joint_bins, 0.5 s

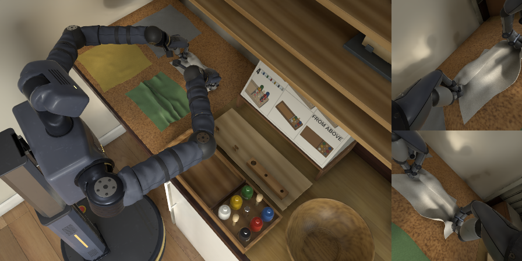R joints 83 3 -92 68 -127 62 -122, 639 97 23, 0 0 -100, 96 29 0, 0, tips 17 46 121, 22 61 125, 7 57 124, -10 43 56, -22 41 51. L joints 62 54 -66 92 49 -58 39, 641 298 15, 7 0 -100, -100 5 -7, 0, tips 15 -51 123, 24 -48 125, 6 -47 125, -9 -40 60, -21 -39 54. Torso joints 701. Base. Camera 67 -691 1332, 27 42 -87, 84 -55 0

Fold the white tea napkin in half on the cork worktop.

128 128 128 129 128 128 129 0 128 128 128 128 128 128 128 128 128 128 128 128 128 128 128 132 129 130 130 134 121 126 39 126 158 138 131 109 132 129 109 134 127 128 131 127 128 131 128 128 128 128
